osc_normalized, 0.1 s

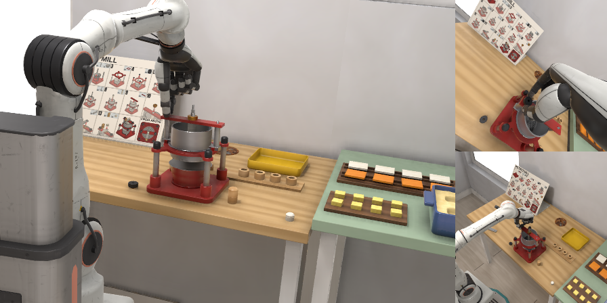R 572 -69 221, 0 -1 -100, 100 0 0, 13, tips 21 42 177, 22 89 178, 9 63 98, -14 58 89, -31 58 79. Base. Camera -944 -441 596, 95 13 -30, 16 -98 8

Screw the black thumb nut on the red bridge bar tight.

[0.000, 0.000, 0.000, 0.000, 0.000, 0.000, 0.76, -0.031, 0.008, 0.000, 0.032, -0.007, -0.001, 0.000, 0.000, 0.000, 0.000, 0.000, 0.000, 0.000, 0.000, 0.000, 0.000, 0.000, 0.000]
